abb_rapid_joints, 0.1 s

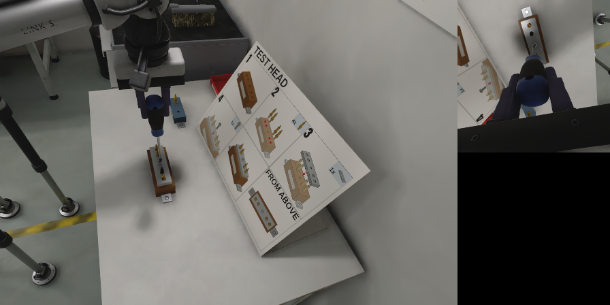R joints 74 111 -77 100 112 -98 -73, 689 -164 227, 1 0 -100, -97 -23 -1, 31. Torso joints 616. Camera 764 -583 617, 13 63 -77, 99 -5 13
MoveAbsJ [74.3,110.6,-76.5,99.9,112.5,-98.3,-73.2], vmax, fine, tool0;
g_MoveTo 30.9;
Set_torso [616.4];

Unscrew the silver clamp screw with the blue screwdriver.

MoveAbsJ [74.6,112.2,-77.8,100.1,113.6,-97.0,-43.3], vmax, fine, tool0;
g_MoveTo 21.8;
